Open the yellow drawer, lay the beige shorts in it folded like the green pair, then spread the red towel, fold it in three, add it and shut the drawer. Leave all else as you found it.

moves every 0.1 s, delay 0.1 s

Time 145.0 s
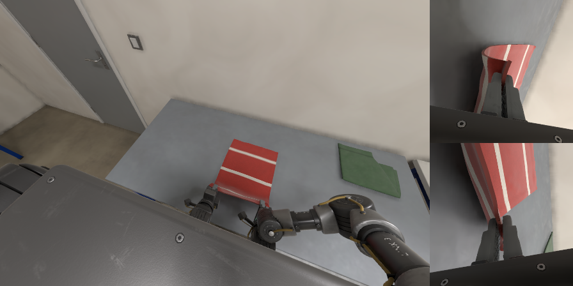C555 R556688296527557578519418554007e600618271 L503688315527557577519418554003e424644254 E520554

R492523475494500502500 L491524475494500502500e495498488
R491523476494500502500 L491523477495500502500e495498489
R493521479495500502500 L492521479495500502500e496498491
R493518482495500502500 L494517482494500502500
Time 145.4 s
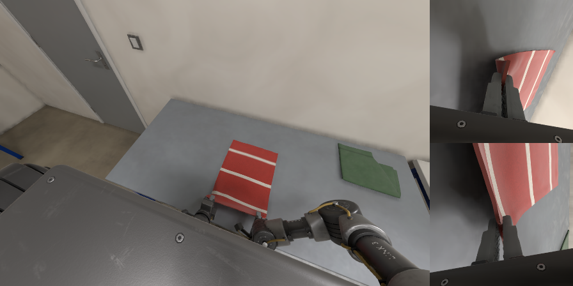C555 R553698286526563573521423560007e595623268 L499698305526563573521423560003e422643249 E520554

R495514486496500501500 L495514485
R496510489 L496510489
R498506494 L497506494
R499502498 L499502498
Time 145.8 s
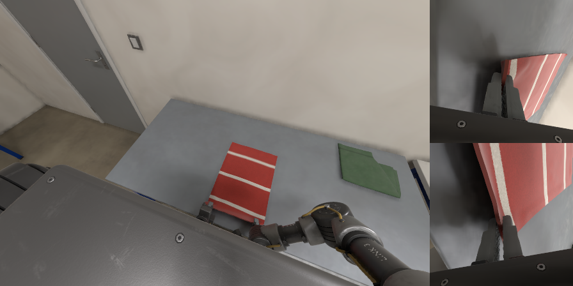C555 R551703281525567570522426563007e591626267 L497703300525567570523426563003e421642246 E520554

hold
hold
hold
R500499500500500500506 L500499500500500500510
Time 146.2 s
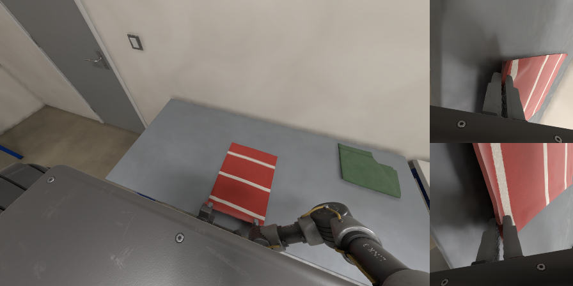C555 R551703280525567570522426563007e590626267 L497703299525567570522426563003e421642245 E520554

R500498500500500500519 L500498500500500500523
R500497500 L500497500
R500497499500500500517 L500497499500500500507
R499498498 L499498498
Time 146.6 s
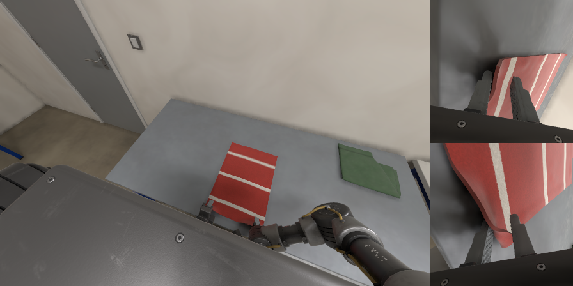C555 R551703280525567570522426563027e591626267 L497703299525567570522426563027e421642245 E520554

R499498496 L498498496
R498498493 L497498493
R496498490 L496498489
R495499486 L495499486500500500503
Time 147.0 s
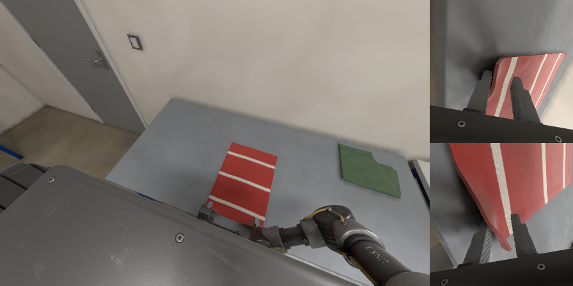C555 R550702278525567570522426563027e592627265 L496702297525567570523426563027e420642244 E520554

R494499483500500500503 L495499484
R493498481 L494499481e495497491
R493498481 L493498481
R496499488 L495499488
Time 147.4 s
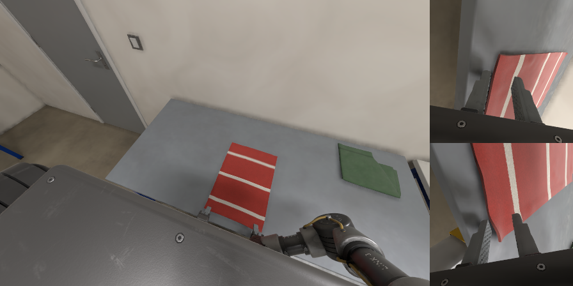C555 R548701271525567570522426563030e591630260 L494701290525567570523426563030e418641240 E520554

R498500495 L498500495
hold
hold
hold
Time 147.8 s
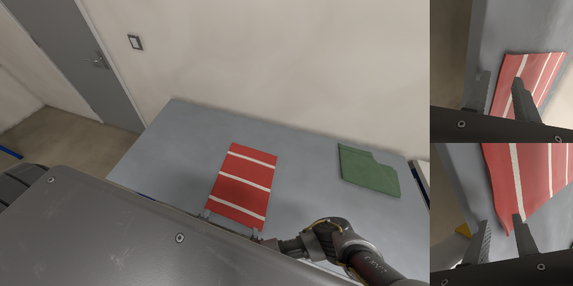C555 R547701269525567570522426563030e591631258 L493701288525567570522426563030e417640238 E520554

hold
hold
R503496499494501502503 L500496503494503499503
R506493498489502504506 L500492505487505499507
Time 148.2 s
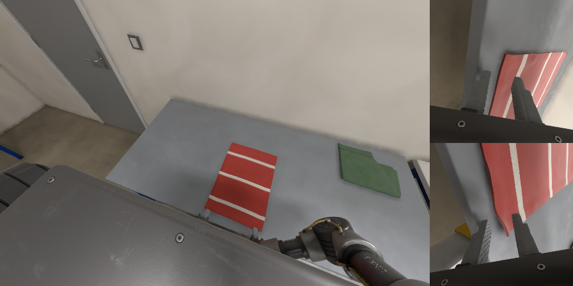C555 R547701269525567570522426564030e591631258 L493701288525567569523426564030e417640238 E520554

R507491499487502505500 L500490507484507499500
R506492500487502506504 L501491506484507499503
R505495500486502506500 L502494505484508499500
R504497500486502505500 L502496505484507500500
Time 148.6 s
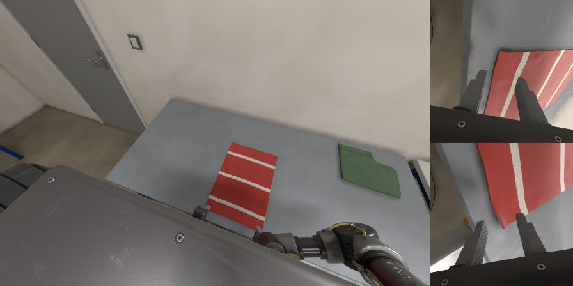C555 R549698268521581555529441575040e602629254 L494697290532580550528441576040e409639247 E520554

R503499502487501505500 L502499506486504502500
R503501505488500505500 L503501507487502503500e494497531
R502502506489500505500 L504502508488501504500e497498523
R502502507490500505503 L504502508488500504503e504502502
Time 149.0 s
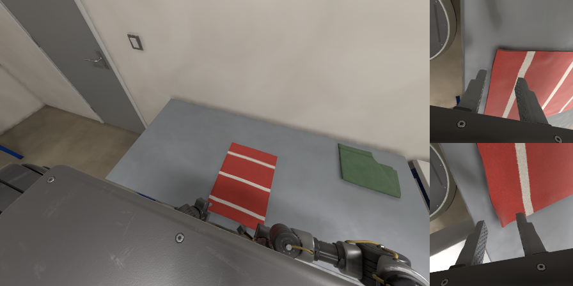C555 R551698270516591538534459585040e611630242 L495697293532589532534458584040e404638260 E520554

R501501508491500505500 L504502507489500504500e517507474
R501501508492499504500 L503502506491500504500e533511453
R502501508492499503500 L501502505491500504500e551513443
R503502508492500503500e435520450 L501504505490500504500
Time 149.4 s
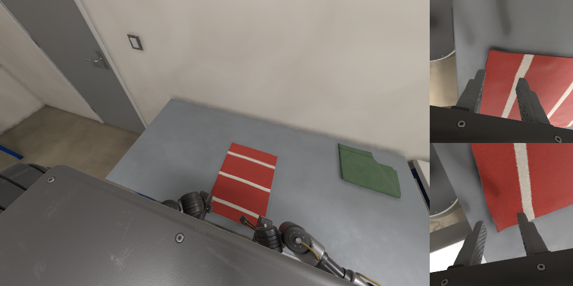C555 R552699273510596525535473590043e604638218 L496698296526595519536472589043e411640253 E520554

R504503507490501504500e424516460 L500505506489500505500
R504503506490501504500e420510481 L501505505489500505500
R502504504489500504500e423505500 L502505504489500505500
R500506503490500503500e448502510 L502507504490500504500
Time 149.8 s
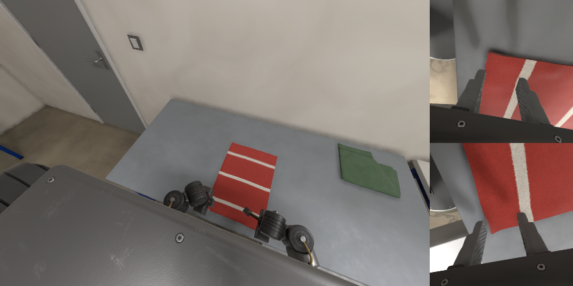C555 R554701276503599511537489592043e573645202 L496700298520598504537488592043e440643235 E520554

R498508503493500502500e479501512 L503508505493501503500
R499510503496500501500e499502511 L502510504496501502500
R500510503497500501500e504502509 L501510503497500502500
R500509501e506501506 L500509501
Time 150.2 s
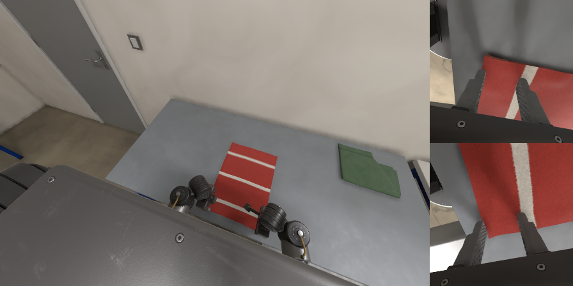C555 R554704277500600501537499593043e560645205 L497704299517598495538499593043e453643236 E520554

R500507500 L500507501
R500505500 L500505500
R499504500 L500504500
hold
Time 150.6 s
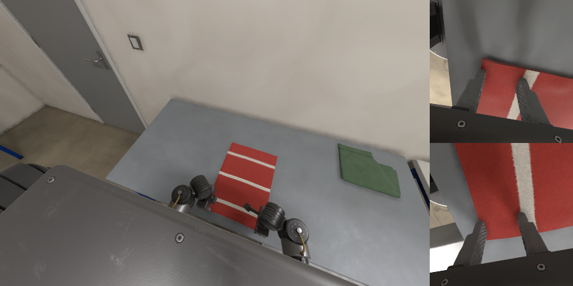C555 R554707277500600501537499593043e563646207 L497706300516598494537500593043e452644239 E520554

hold
R500504502499500500490 L501504501499500500490
R500504503499500500490 L501504503499500500490
R501503505500500501490 L502503504500500500490
